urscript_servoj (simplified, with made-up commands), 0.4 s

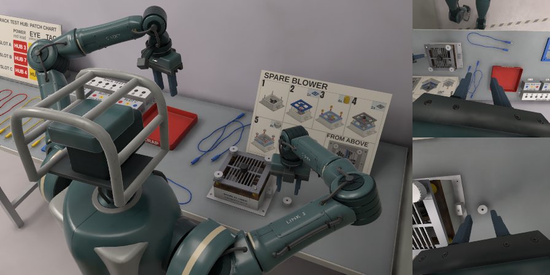R joints 108 34 -118 95 -75 71 34, 488 -159 70, 0 2 -100, 36 -93 -1, 42. L joints 147 41 -117 96 -48 100 -132, 397 209 354, 1 -1 -100, 0 100 -1, 42. Torso joints 366. Base. Camera -224 -486 968, 56 50 -66, 62 -78 -7
right: servoj([1.8878, 0.5908, -2.0518, 1.6543, -1.3147, 1.2444, 0.5896])
right: rq_move(158)
left: servoj([2.5709, 0.7146, -2.0376, 1.6669, -0.8408, 1.7493, -2.2961])
left: rq_move(157)
set_torso([0.366])
set_base([0.000, 0.000, 0.0000])

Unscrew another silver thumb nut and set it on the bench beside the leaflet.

right: servoj([1.9792, 0.5237, -2.0890, 1.6079, -1.2087, 1.2601, 1.3294])
